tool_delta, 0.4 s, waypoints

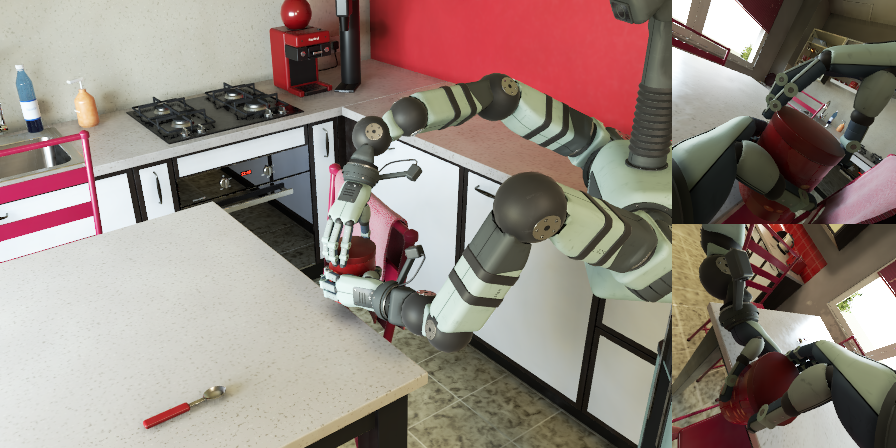R 7 577 1024, -1 100 -3, -51 -2 -86, 79, tips 12 -8 104, 17 83 106, 3 84 106, -10 83 102. L 1 622 1032, -8 17 98, 100 0 8, 75, tips 8 8 103, 16 -79 105, 3 -79 105, -12 -81 102. Camera 1758, -2 46 89, 100 4 0

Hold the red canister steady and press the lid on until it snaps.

R501500501502500500485t500518503i499488502m501495501r500500500 L504500499500500501486t507488503i502513501m501508500r502507500
